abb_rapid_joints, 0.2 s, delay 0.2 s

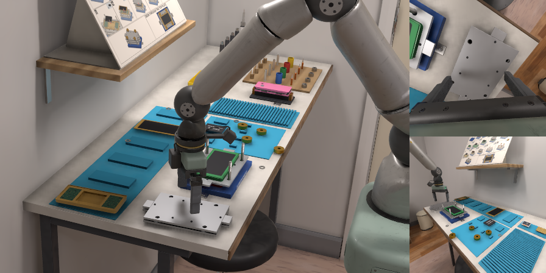R joints -28 32 -15 111 12 39 151, 502 129 55, 0 -1 -100, -56 83 0, 107. Torso joints 536. Camera 67 1387 839, 28 -86 -43, -94 -33 5
MoveAbsJ [-27.9,32.0,-15.2,110.7,12.4,39.0,150.9], vmax, fine, tool0;
g_MoveTo 106.9;
Set_torso [536.0];

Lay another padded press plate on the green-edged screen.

MoveAbsJ [-28.0,33.0,-15.2,110.7,13.3,38.0,152.0], vmax, fine, tool0;
